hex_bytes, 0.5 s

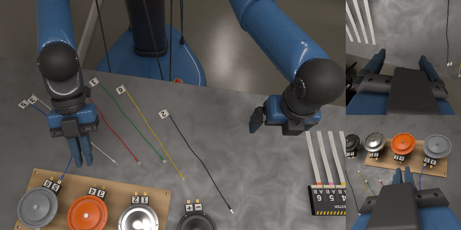R -200 681 154, 12 68 -72, -99 0 -16, 12. L 234 661 225, 0 100 0, -100 0 3, 94. Camera 775, 0 93 36, 100 0 0

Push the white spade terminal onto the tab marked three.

71B61B84AADB6DA515DFF7FF800800800800800000
